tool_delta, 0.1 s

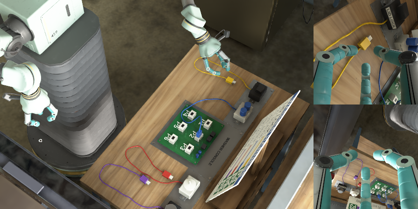R -420 1417 851, 0 100 0, 58 0 81, 34, tips 0 -26 147, 21 12 147, -21 12 147. L 238 1641 1212, 53 76 -39, 62 -65 -44, 34, tips 0 25 146, 22 -12 146, -22 -12 147. Base. Camera 1701, -2 84 53, 100 2 0

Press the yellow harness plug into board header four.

R500500500500500500501t500499500i500500500m500500500 L501496507500500500499t500501500i500500500m500500500 B500500500
